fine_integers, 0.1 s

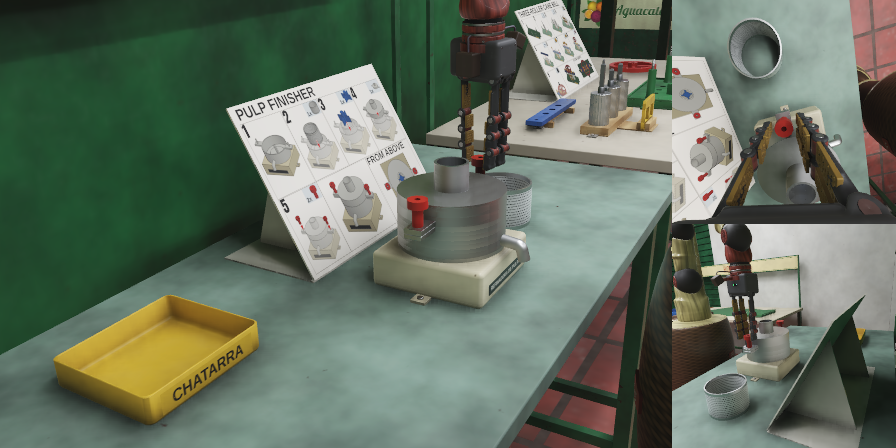R 432 -323 172, 0 -1 -100, -86 50 0, 39. Base. Camera 311 825 510, 29 -88 -37, -96 -29 -5
43190,-32252,17184,15617,-27177,121,3882,0,0,0

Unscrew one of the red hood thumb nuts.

43113,-32226,17174,8173,-30244,50,3885,5,14,0
